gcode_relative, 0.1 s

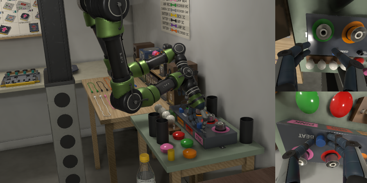R 484 -112 74, 12 3 -99, -26 97 0, 36, tips 0 -28 145, 12 25 146, -12 25 147. L 527 167 128, 0 0 -100, -3 -100 0, 57, tips 0 37 146, 12 -36 146, -12 -36 147. Base. Camera -149 -1471 713, 24 92 -30, 96 -27 -6

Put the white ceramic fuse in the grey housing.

T1 G91 G1 X0.0 Y-0.1 Z7.9 A0.0 B0.0 C0.0 S35.2
T2 G91 G1 X0.0 Y0.0 Z0.0 A0.0 B0.0 C0.0 S57.2
